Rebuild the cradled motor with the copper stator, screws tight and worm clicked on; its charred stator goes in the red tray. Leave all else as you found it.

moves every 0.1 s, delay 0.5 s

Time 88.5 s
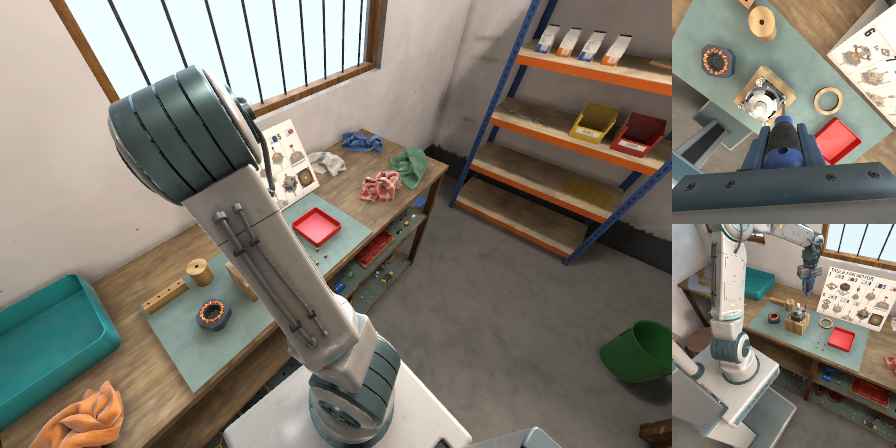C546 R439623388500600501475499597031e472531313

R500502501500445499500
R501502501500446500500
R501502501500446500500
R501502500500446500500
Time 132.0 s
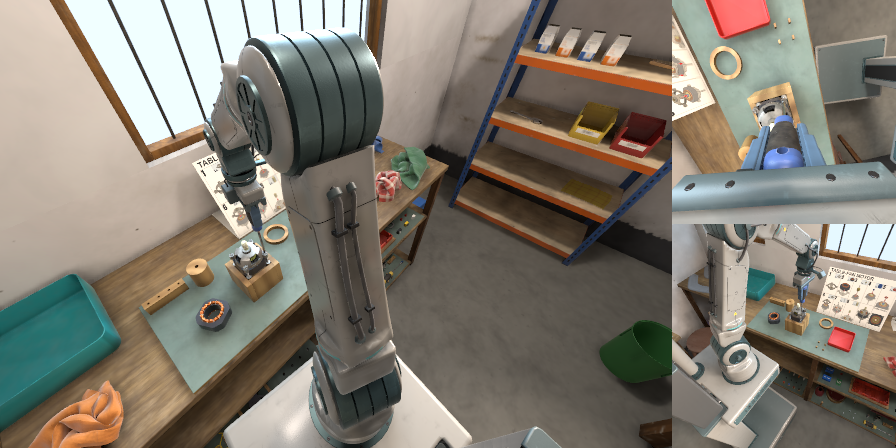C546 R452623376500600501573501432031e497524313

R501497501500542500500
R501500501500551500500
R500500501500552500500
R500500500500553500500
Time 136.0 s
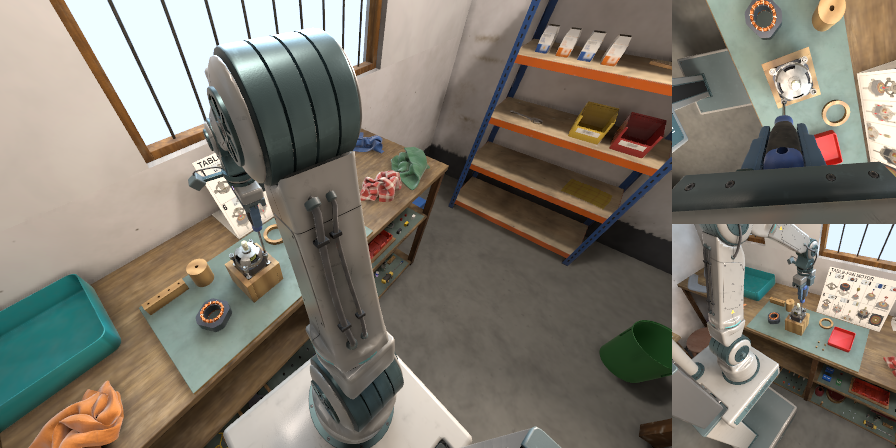C546 R452623376500600501430499572031e493524310

R500502500500446499500
R501502501500446500500
R501502501500446500500
R500502500500446499500
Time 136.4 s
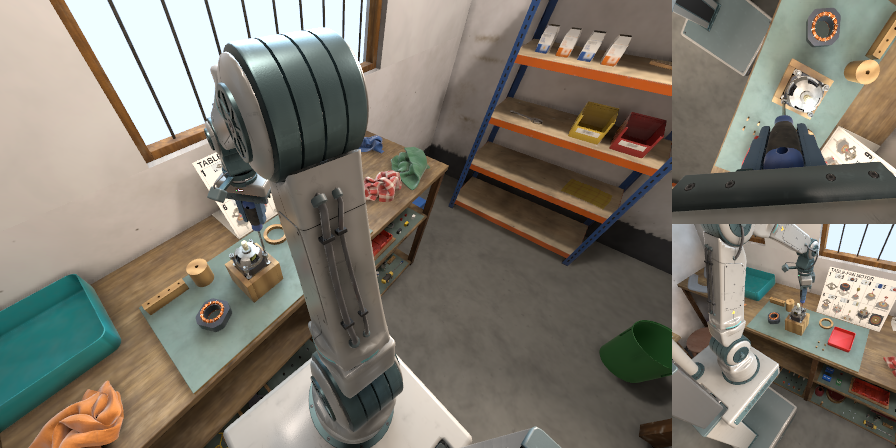C546 R452623377499600501400499499031e494524311

R500502500501445499500
R500502500501445500500
R500502501500446500500
R500502501500446500500
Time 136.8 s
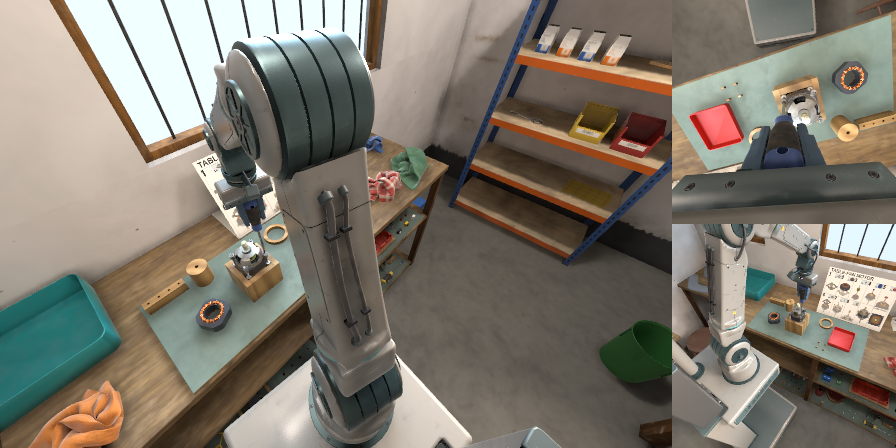C546 R452623377499600501431500428031e496524312

R500502500500446500500
R500502500501446500500
R500502500501446500500
R500502500500446500500
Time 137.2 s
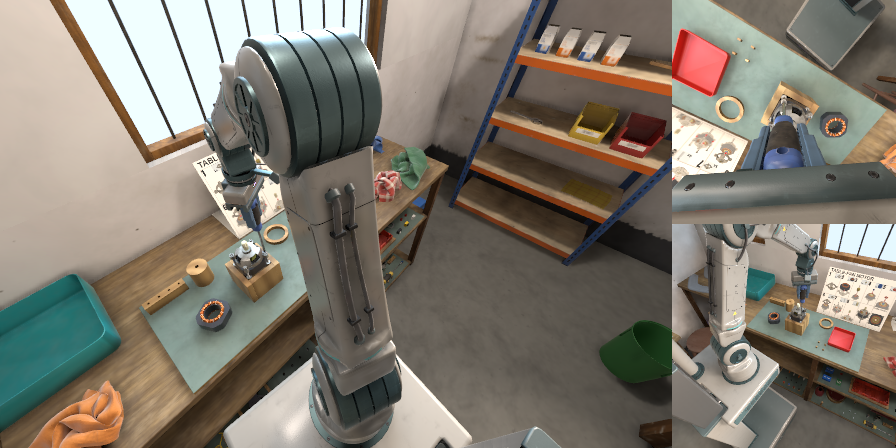C546 R452623376499600501504501400031e497524313

R500501500500449500500
R500498500500468500500
R500494500500491500500
R500494501500519500500
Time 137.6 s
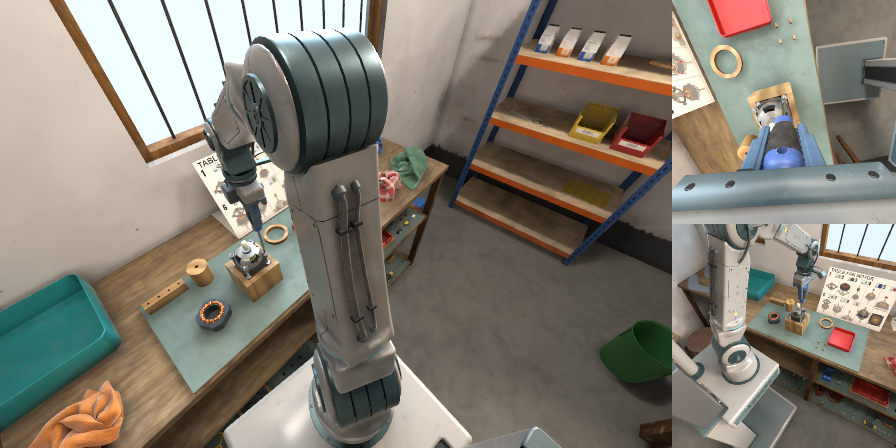C546 R452623376500600501575501433031e498524314

R500497501500542500500
R500499501500551500500
R501499501500552500500
R501500500500553500500
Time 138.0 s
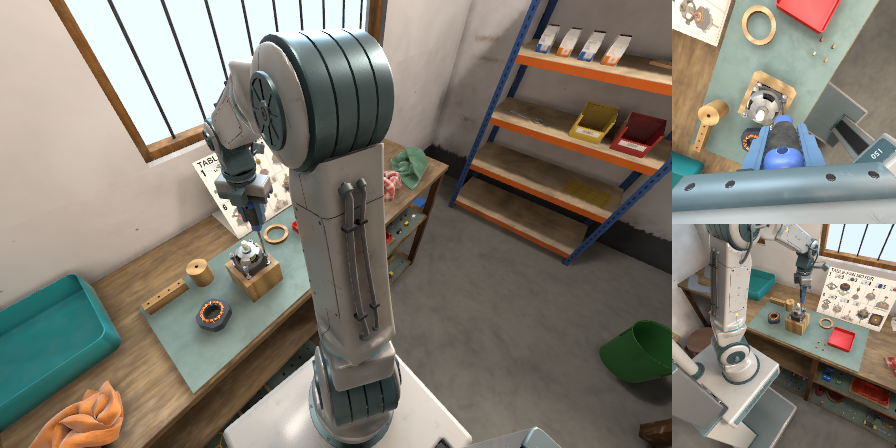C546 R452623376500600501599500484031e499524314

R500500500500553500500
R500500500500553500500
R500500500500553500500
R501500500500553500500
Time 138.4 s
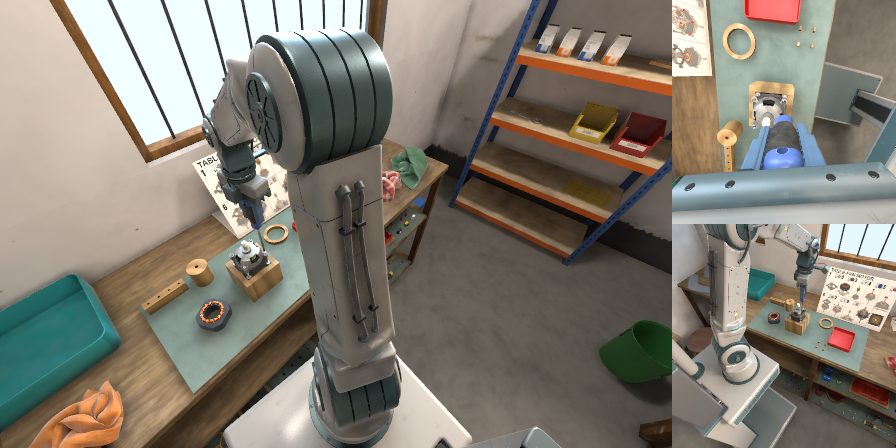C546 R452621377499600501572501431031e498524312

R501500500500553500500
R500500500500553500500
R500499500500553500500
R500499500500553500500
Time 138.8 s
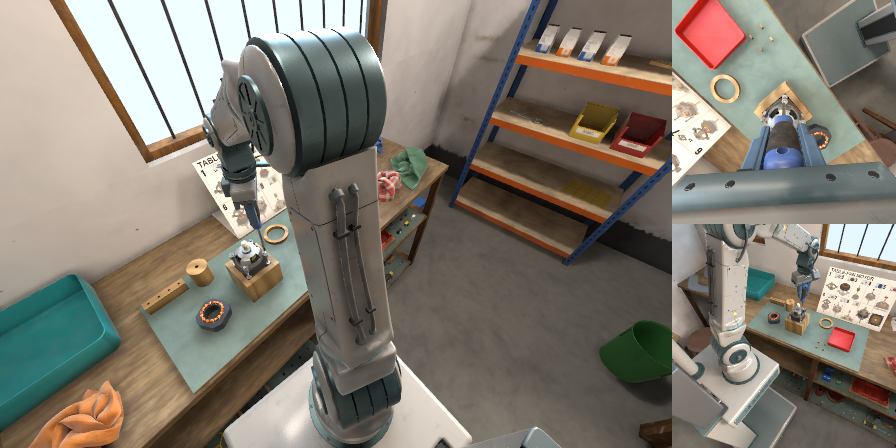C546 R452622377499600501500501400031e497524312

R500500500500553500500
R500500500500553500500
R501500500500552500500
R501500499500552500500
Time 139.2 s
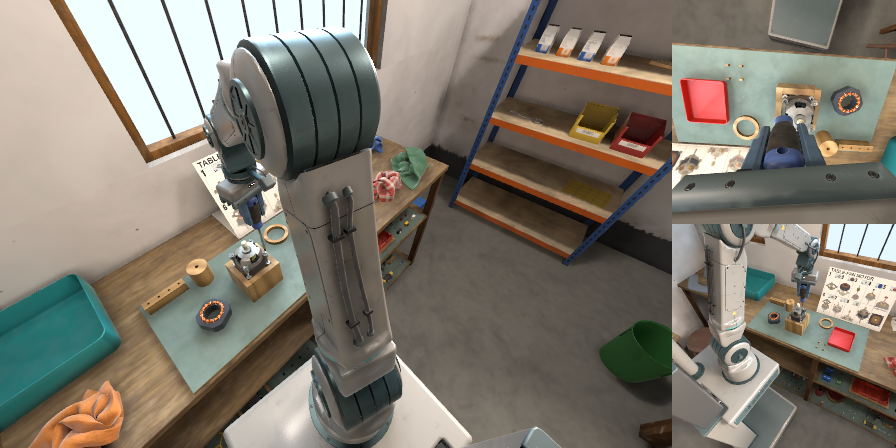C546 R452622377500600501429501430031e496524311

R500500499500553500500
R500499500500553500500
R500499500500553500500
R500500500500553500500
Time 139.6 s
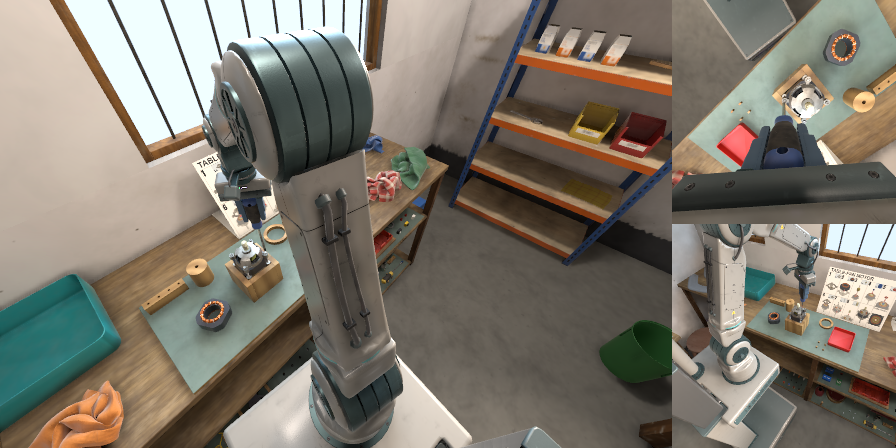C546 R452622377500600501400500502031e494524310

R500500500500553500500
R500500500500553500500
R500500499500549500500
R500504499500531500500
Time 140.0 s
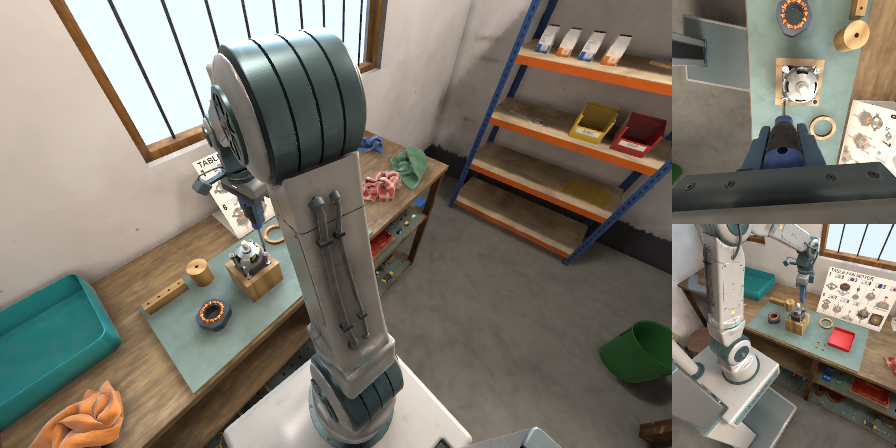C546 R452621377500600501432500573031e493524309

R500507500
R500506500
R500502500500500500500
R500502500
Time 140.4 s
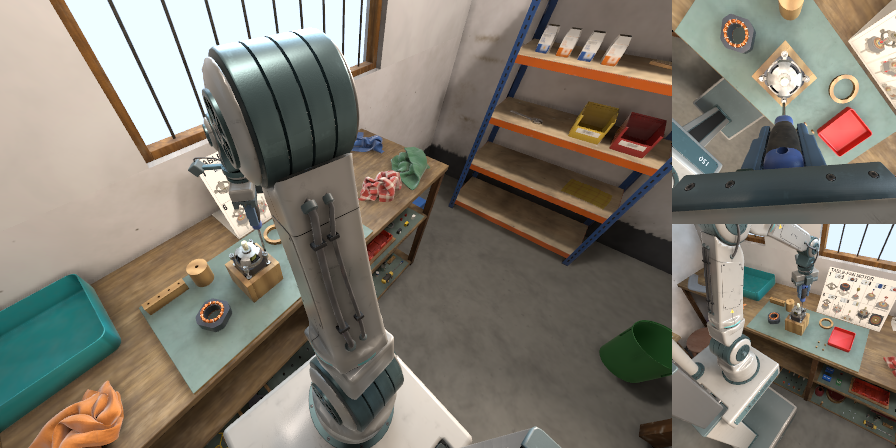C546 R452622376500600500504500600031e492524308

Re502501503
hold
hold
R500502500500477500500
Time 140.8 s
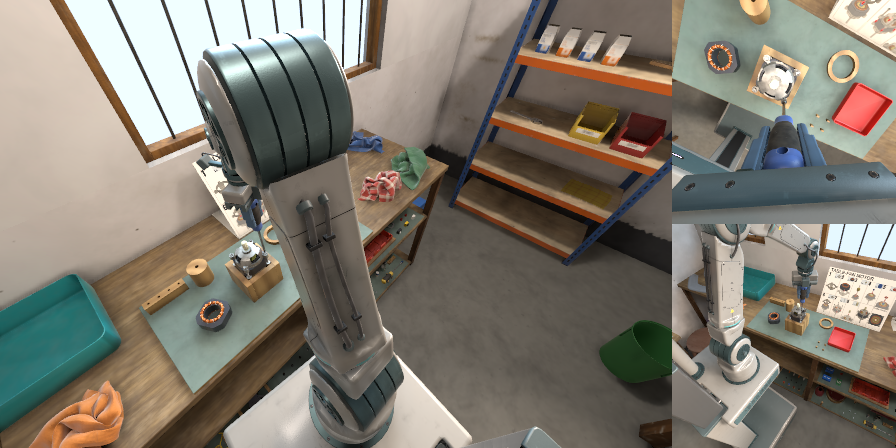C546 R452623377499600501522500597031e491524309

R500502499500455500500
R500502500500447500500
R500502500500446499500
R500502500500446499500
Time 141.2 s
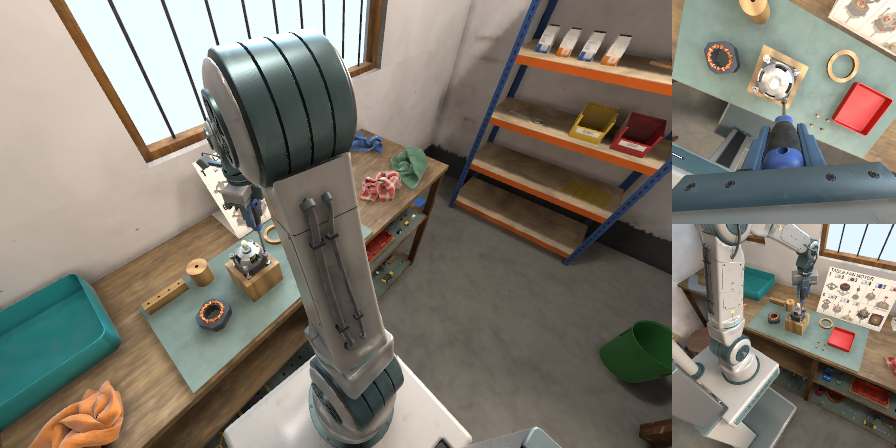C546 R452623377499600500523500597031e492524309

R500502500499446500500
R501502501499446500500
R500502500500446499500
R500502500500446499500
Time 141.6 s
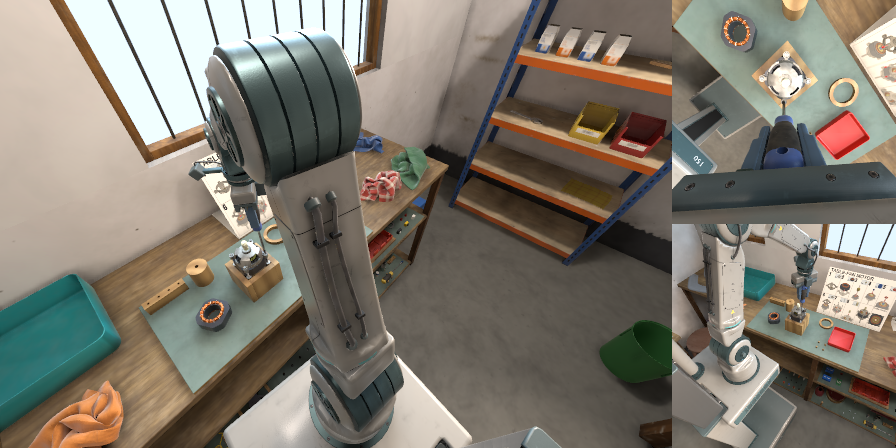C546 R452623377499600501462499592031e493524310

R501502500500446499500
R501502501500446500500
R501502501500446500500
R500502501500445499500
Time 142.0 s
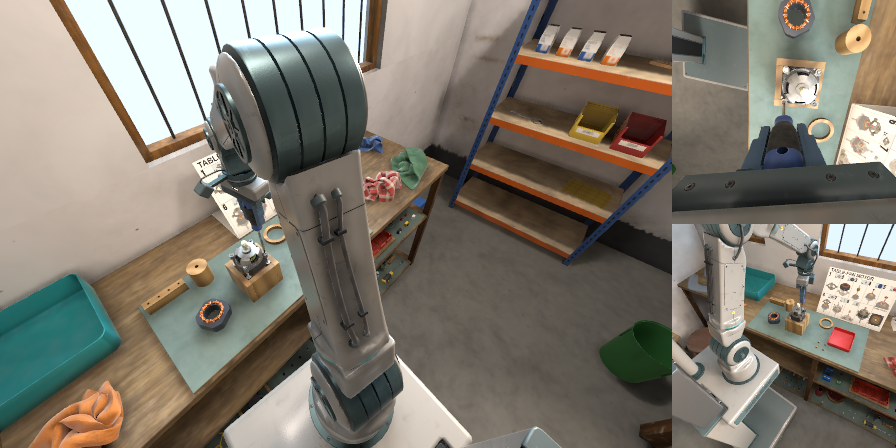C546 R452623377499600501407499537031e494524311

R500502501501445499500
R500502500501446500500
R500502500501446500500
R500502501501446500500
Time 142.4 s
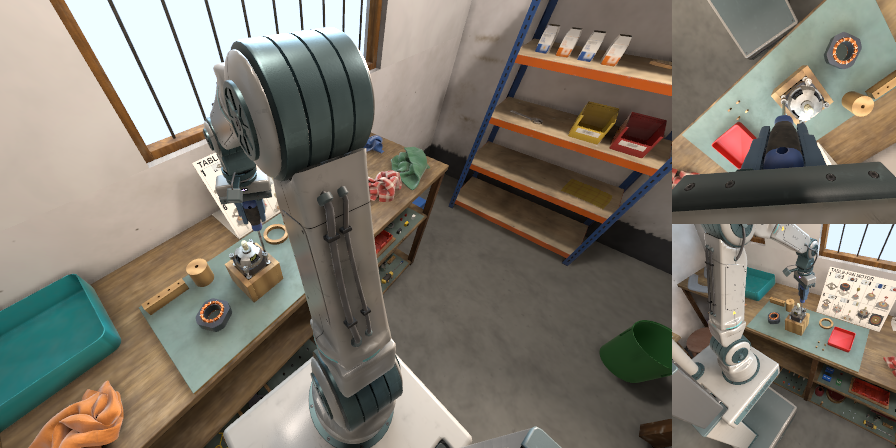C546 R452623377499600501413500450031e496524312

R500502501500446500500
R499502501500446500500
R499502500501446500500
R500502500501446500500
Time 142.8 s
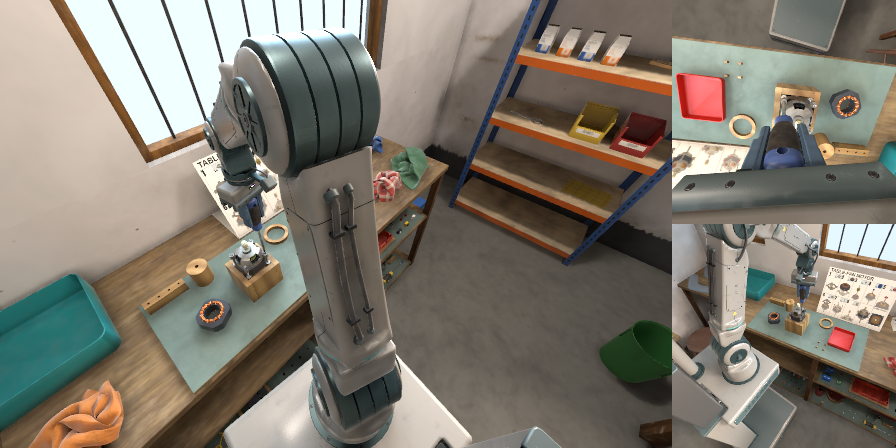C546 R452623376499600501476501403031e497524312

R500502500501446501500
R500502501500445501500
R500501500500449500500
R499498500500468500500
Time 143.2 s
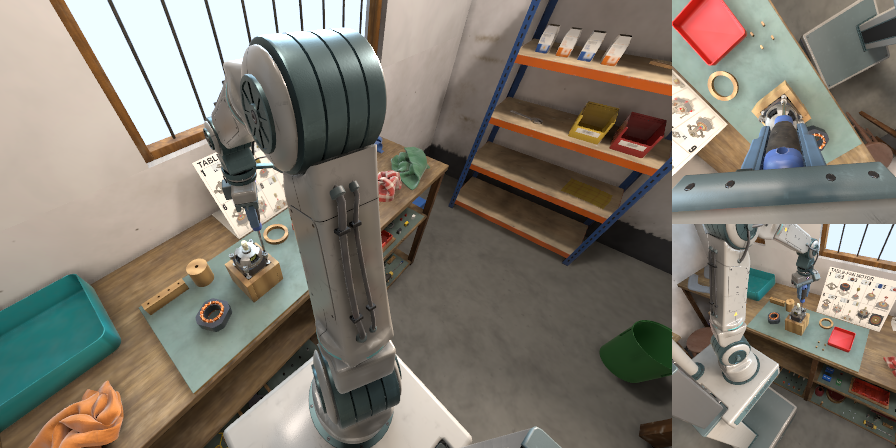C546 R452623376500600501552501415031e498524314

R499494500500492500500
R500494501500520501500
R501497501500541500500
R501499501500551500500
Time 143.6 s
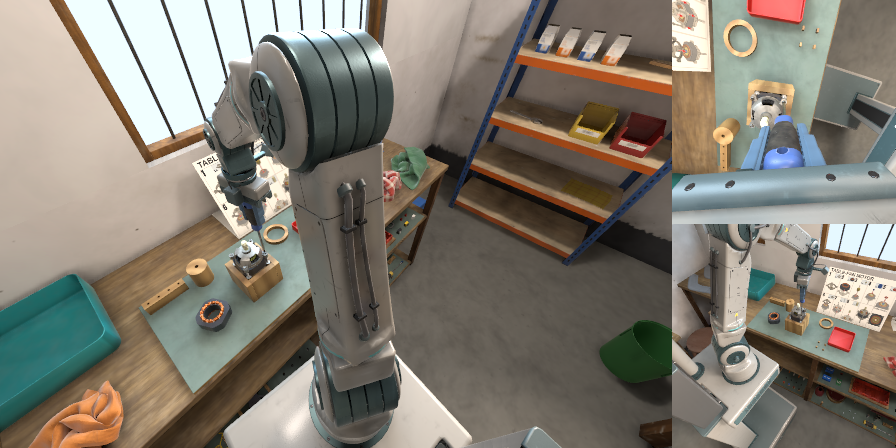C546 R452623376500600500595501469031e499524315

R500500501500553500500
R500500500500553500500
R500500500500552499500
R500499500500552499500
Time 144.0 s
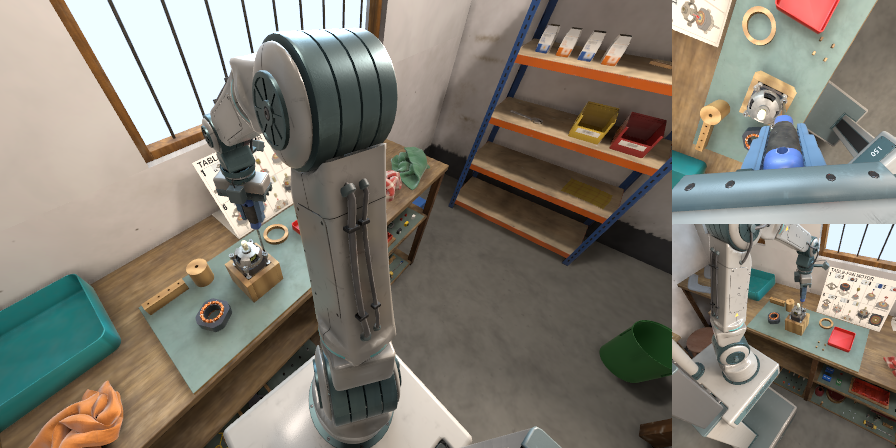C546 R452621377499600501593501464031e499524313

R500500500500553500500
R501500500500553500500
R501500500500553500500
R500499500500553500500
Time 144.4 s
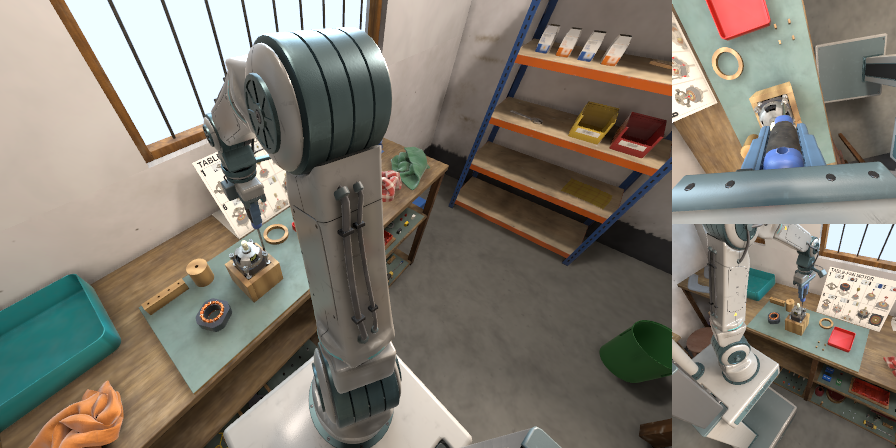C546 R452621377499600501540501408031e498524312

R500499500500553500500
R501500500500553500500
R501500500500553500500
R500500500500553500500
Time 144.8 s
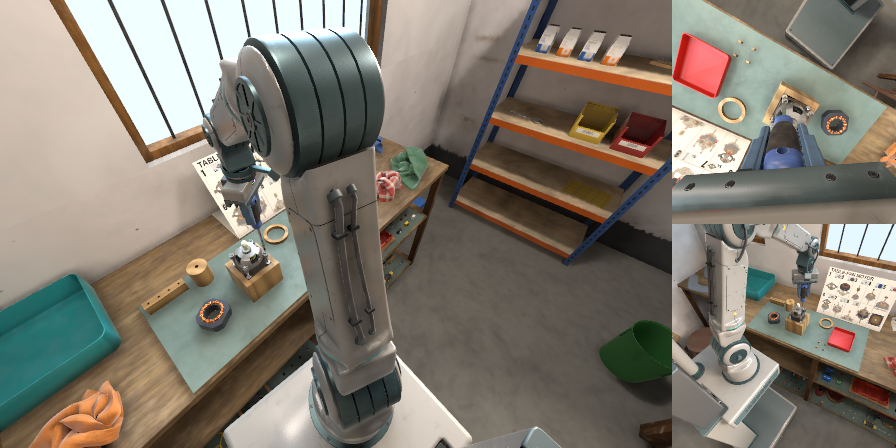C546 R452621377500600501463501407031e497524311

R500499500500553500500
R500500500500553500500
R500500499500553500500
R500500499500553500500
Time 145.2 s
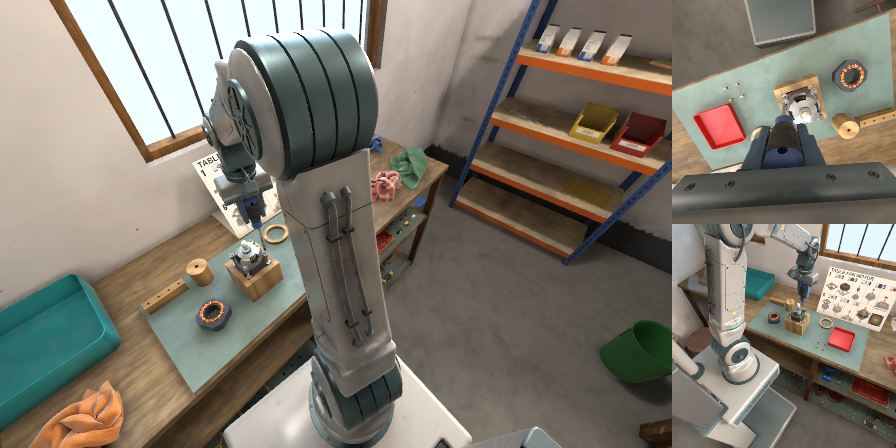C546 R452621377500600501407500462031e495524310

R501499500500553500500
R501500500500553500500e501500500
R500500500500552500500
R500500500500553500500
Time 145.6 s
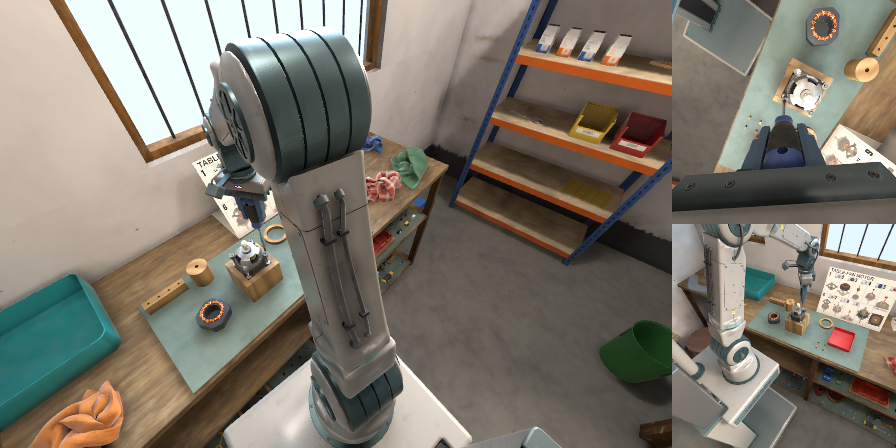C546 R452621377500600501408500540031e494524310

R499500499500549500500
R499504499500531500500
R500507500
R501505500
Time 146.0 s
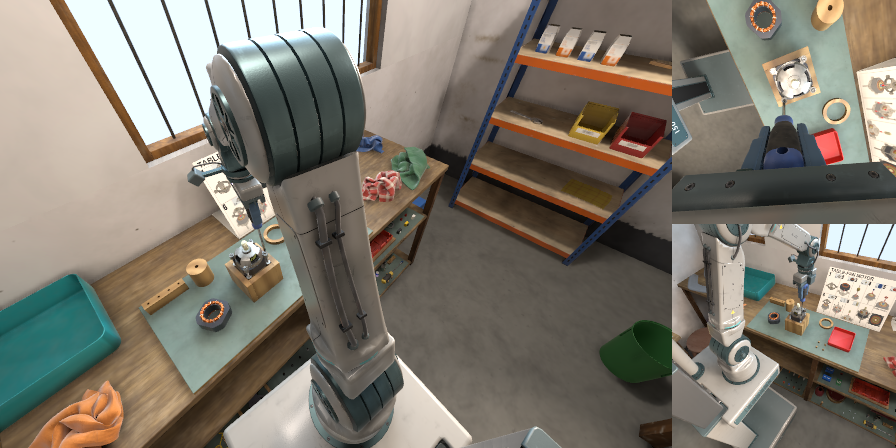C546 R452621377500600500465500594031e494524310

R500502500500500500500
hold
R500502500
R500502500500496500500
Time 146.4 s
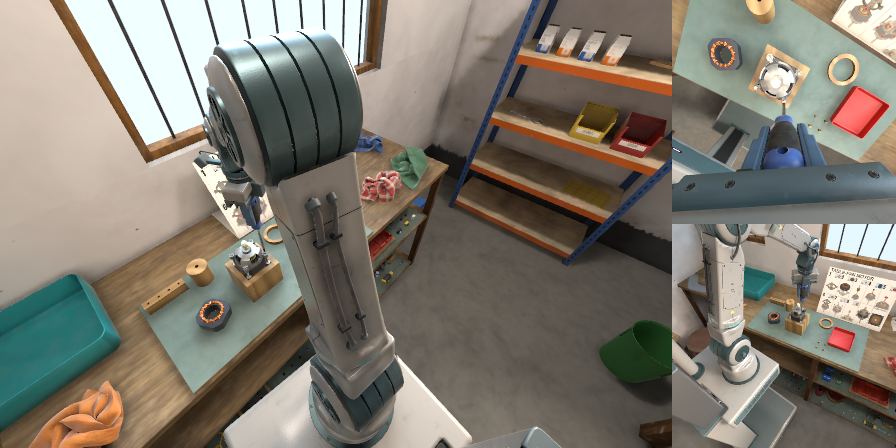C546 R452622376499600500521500598031e492524310

R500502499500477500500
R500502500500456500500
R500502500500446500500
R500502500500444500500
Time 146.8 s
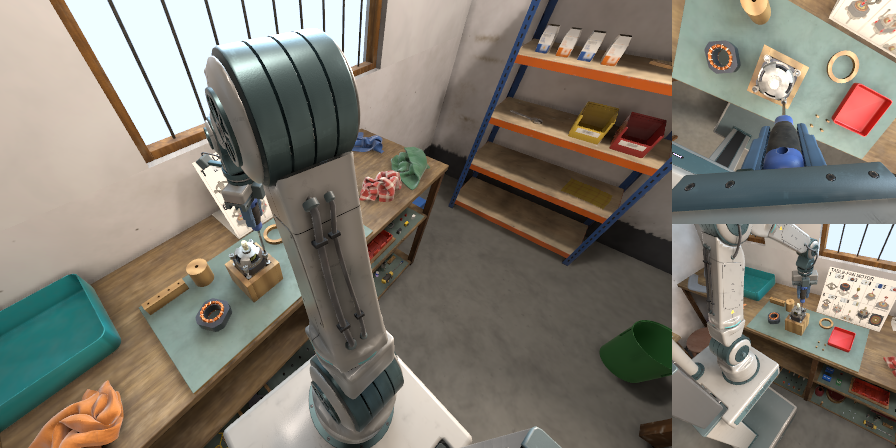C546 R452623377500600500522500598031e492524310

R500502500500444500500
R500502500500444499500
R500502500500444499500
R501502501499444500500
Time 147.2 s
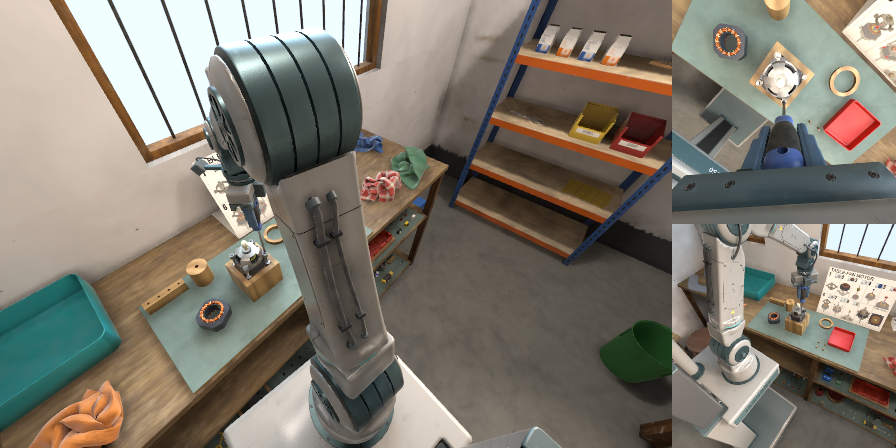C546 R452623377500600501479499598031e493524310

R501502501499444500500
R500502500500444499500
R500502500501444499500
R500502500500444500500
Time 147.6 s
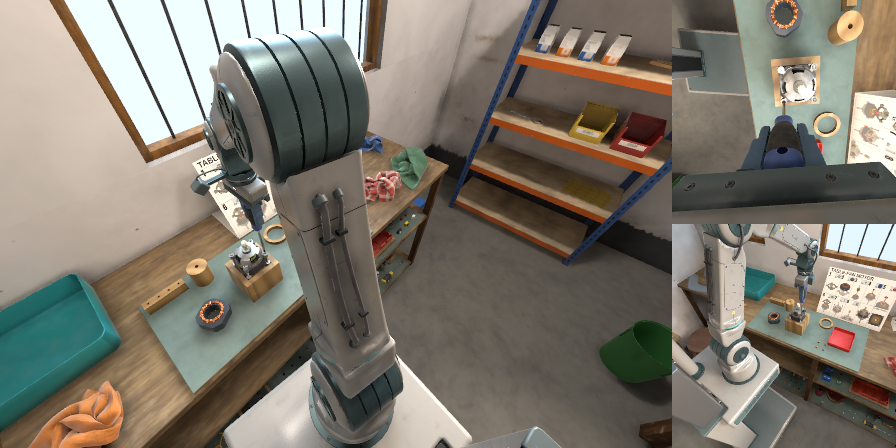C546 R452623376500600502409499541031e494524311

R500502501500444500500
R500502501500444499500
R500502500501444500500
R500502500501444500500
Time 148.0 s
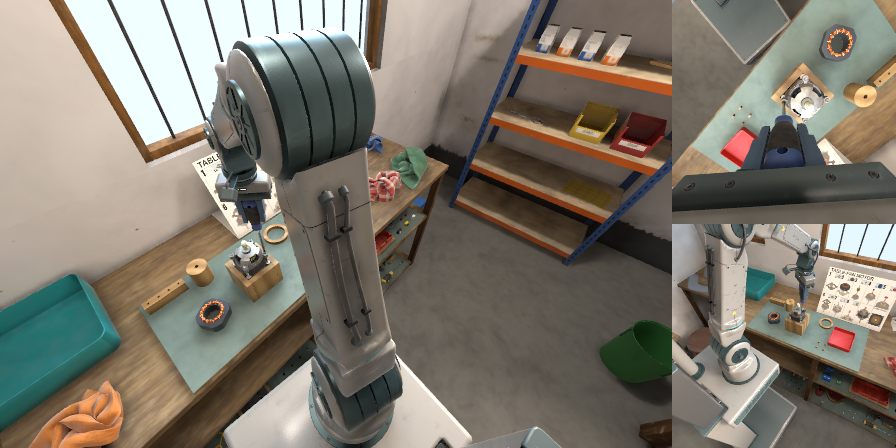C546 R452623377500600501404500470031e496524312

R500502500501444500500
R500502501500444500500
R500502501500444500500
R500502500500444500500
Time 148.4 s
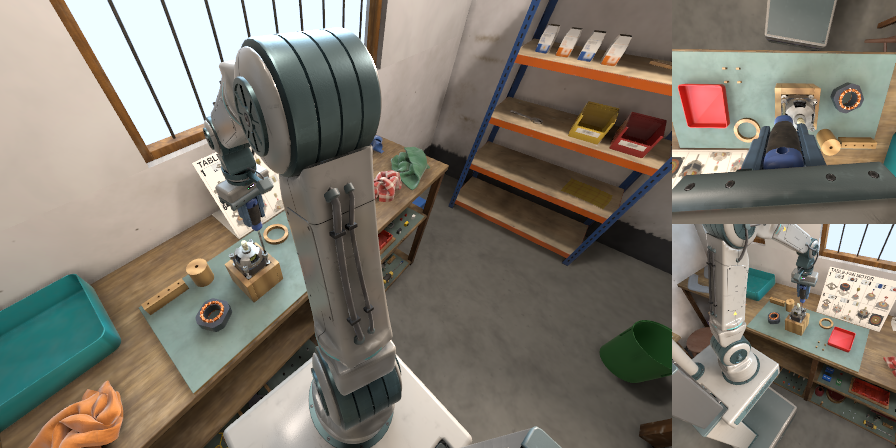C546 R452623377500600501457501410031e497524313

R500502500501444500500
R500502500501444500500
R500502500500444500500
R500502500500444500500
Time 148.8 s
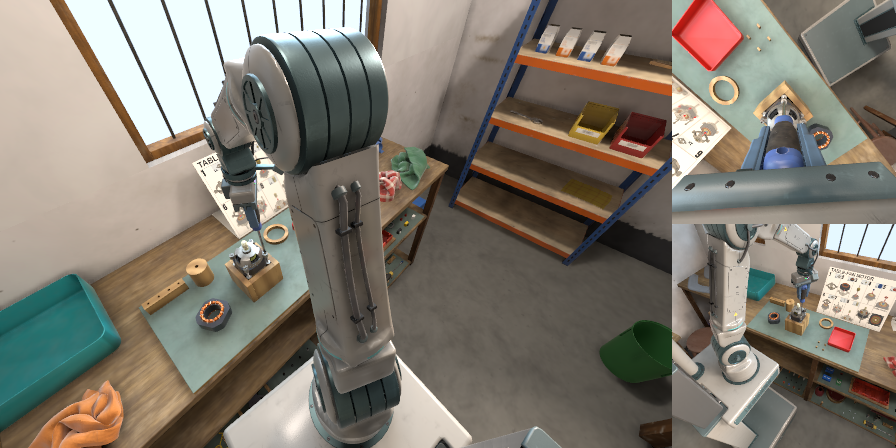C546 R452623377499600501538501407031e498524314

R500502500500444501500
R500502500500448501500e507501506
R500502500500467500500
R500502500500487500500
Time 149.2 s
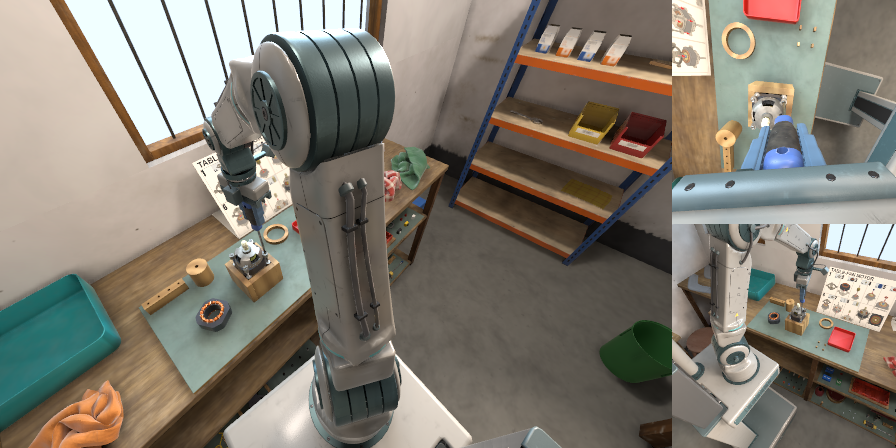C546 R452623376500600501594501465031e500524315

hold
hold
R500500500
R500498500500500500500
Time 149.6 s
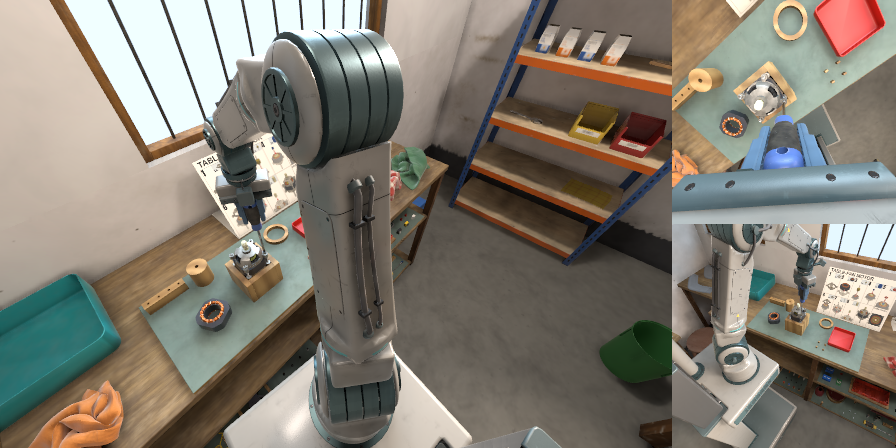C546 R452623376500600501591500542031e502525316

R500494500500502500500
R500489500500508500500
R500485500500525500500
R500483500500541500500
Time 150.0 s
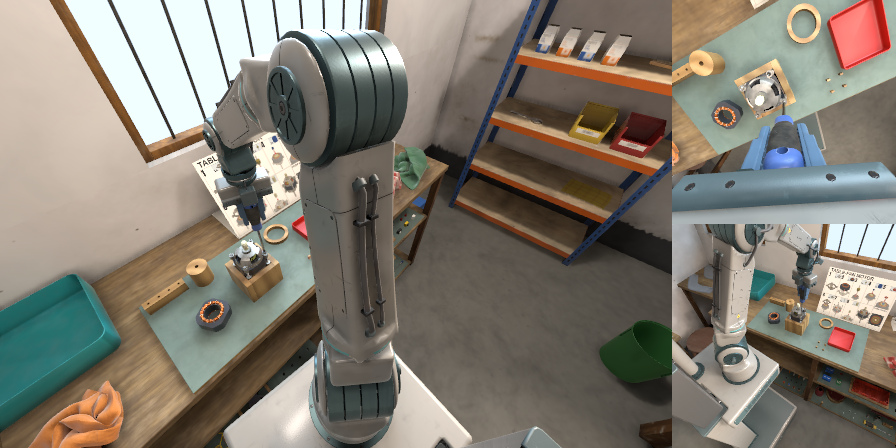C546 R452623376500600501590500544031e502525316

R499482500500549500500
R500482501500552500500
R500482501500553500500
R500483500500553500500
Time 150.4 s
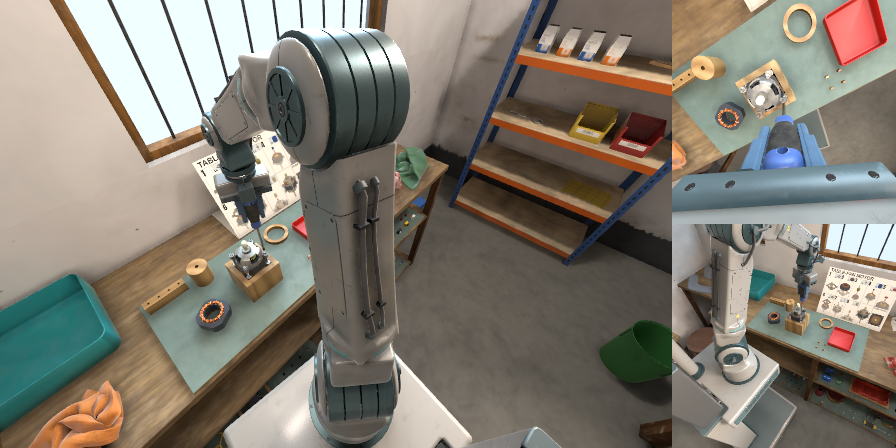C546 R452618376500600501598500519031e502524314

R498485500500553500500
R495487500500553500500
R490491500500553500500
R487495499499553500500
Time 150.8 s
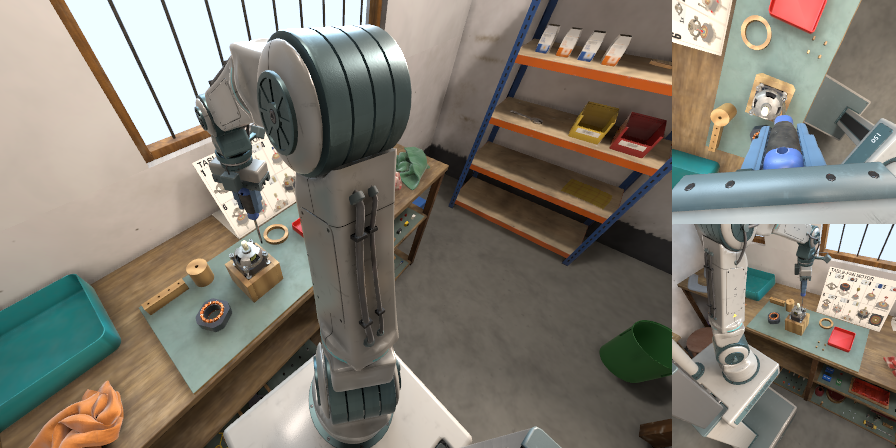C546 R452611376499600501588501452031e501523310

R485498499499554500500
R483499500500554500500
R483500499500553500500
R482500499500553500500
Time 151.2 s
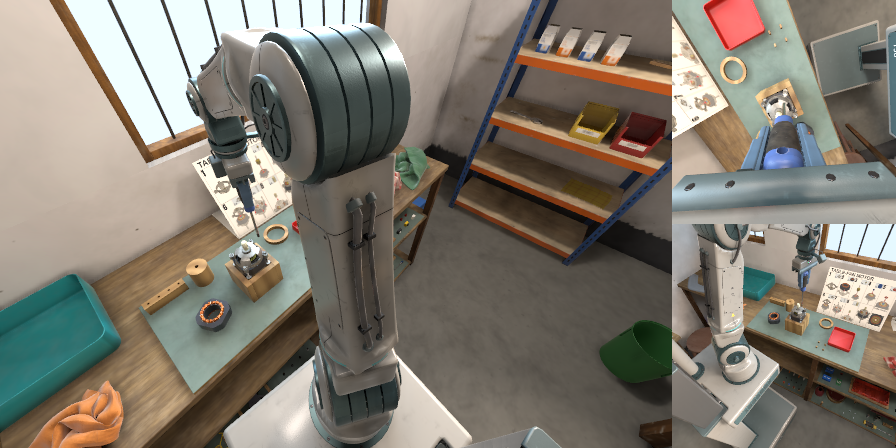C546 R449605376499600502527502404031e500523308

R483500499500553500500
R483500499500554500500
R482500499500554500500
R483500499500553500500
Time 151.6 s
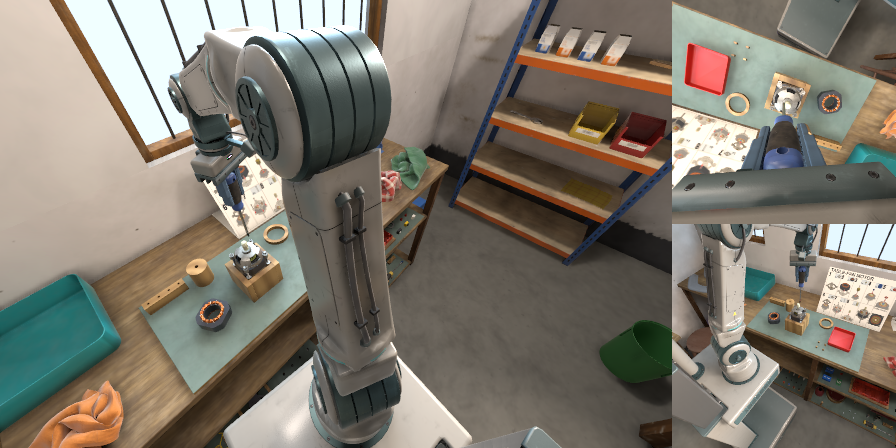C546 R442605376500600501449501414031e497524310

R484502499500553500500
R486503499500553500500e492503505
R490507499500553500500
R495512500500554500500
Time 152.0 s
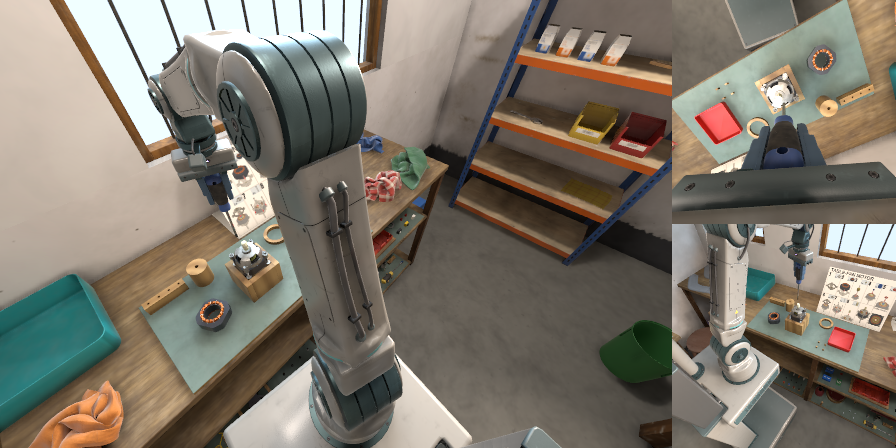C546 R435605376500600501403500477031e492525313

R497515499501554500500
R499516499501553500500
R500517499500553500500
R500518500500553500500
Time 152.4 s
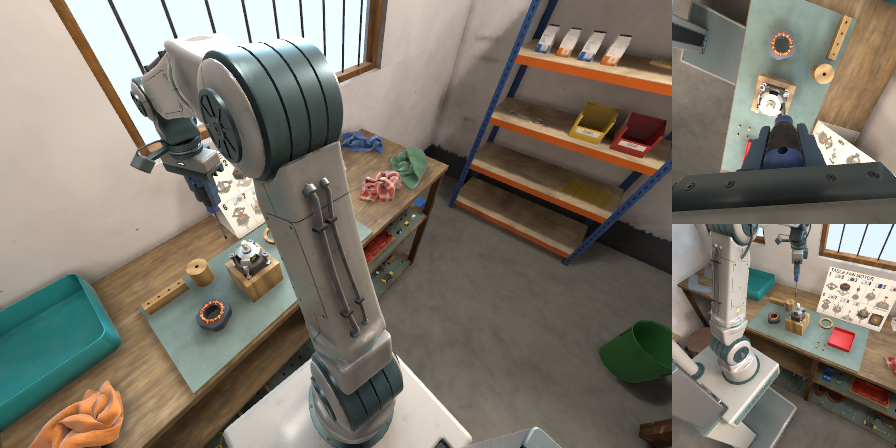C546 R429607375500600500416500554031e488526315

R500517500500551500500
R500515499500547500500
R501511499501535500500
R500507500501522500500
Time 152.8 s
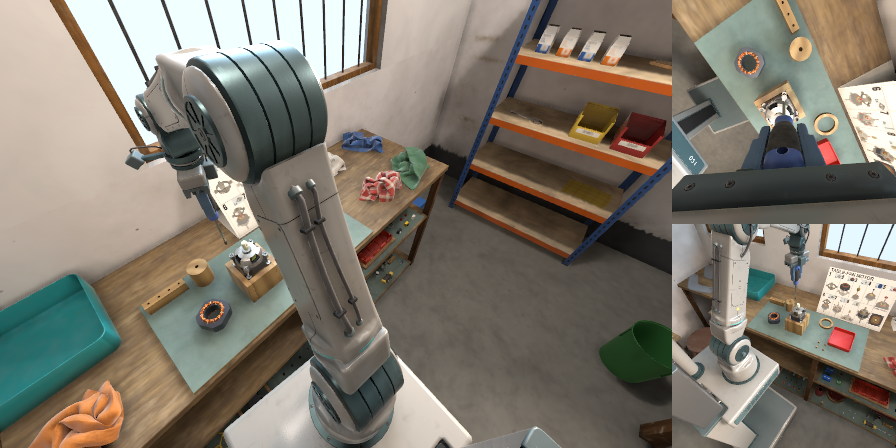C546 R428614375500600500481500598031e485527314

R500502500500511500500
hold
R500500500
R500500500
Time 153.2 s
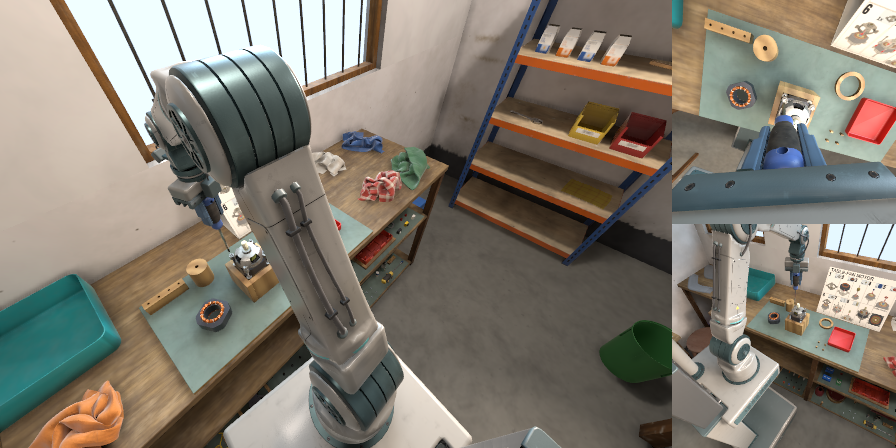C546 R428621375500600500546500589031e482528314

R500500500500500500500
R500502500
R500506500
R500508500
R500508500500496500500
R501505500500477500500
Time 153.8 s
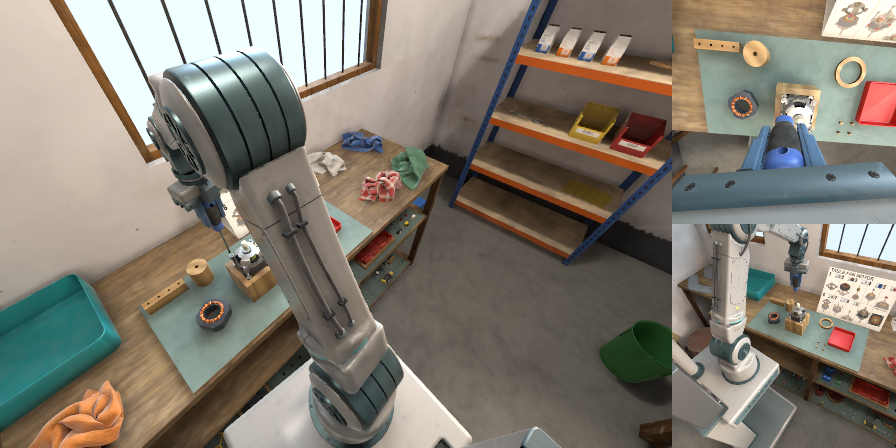C546 R428621375500600500555500584031e481528314

R501504500499457500500
R501504501499447500500
R500504500500444499500e507502509
R501504500500444499500
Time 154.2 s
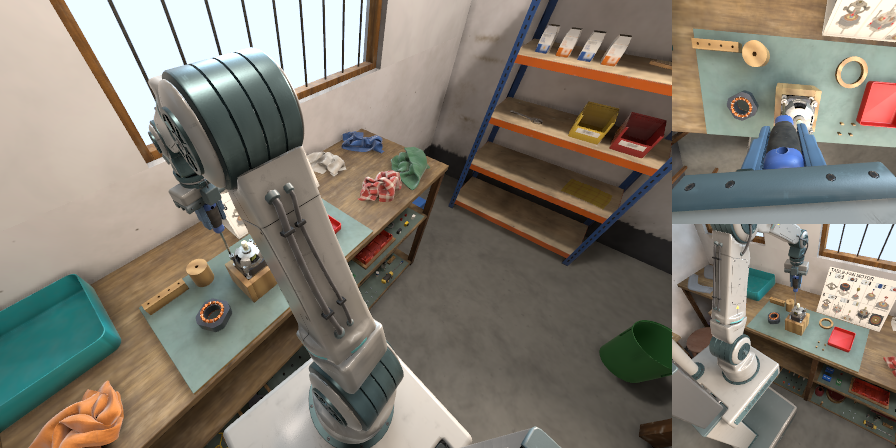C546 R428624375499600501554500584031e480529315

R501504501499445500500
R501504501499445500500
R501504500500448499500
R501503500500467499500
